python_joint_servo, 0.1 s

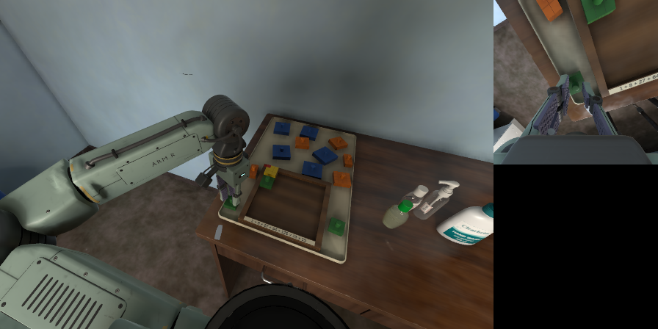R joints -96 96 78 131 -103 -95 -10, 529 176 45, -1 0 -100, -44 -90 0, 23. Torso joints 567. Base. Camera 231 27 517, 65 23 -73, 34 -94 0
arm.servo_j([-1.683, 1.683, 1.358, 2.292, -1.798, -1.659, -0.171])
arm.gripper.move(0.023)
torso.move(0.567)
base.move(0.000, 0.000, 0.000)

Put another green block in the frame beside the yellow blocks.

arm.servo_j([-1.685, 1.677, 1.368, 2.298, -1.787, -1.655, -0.173])
arm.gripper.move(0.008)
